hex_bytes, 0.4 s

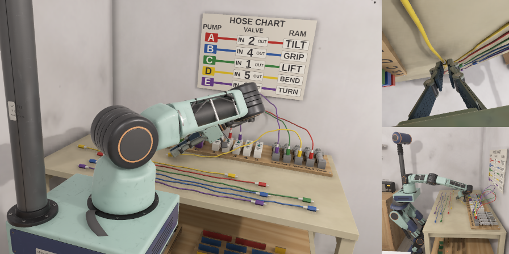R -24 461 1128, -81 57 -15, 20 2 -98, 13. Camera 1295, 2 31 95, 100 -7 0

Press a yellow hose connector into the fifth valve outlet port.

5EA78A3EE758ACA575FF5
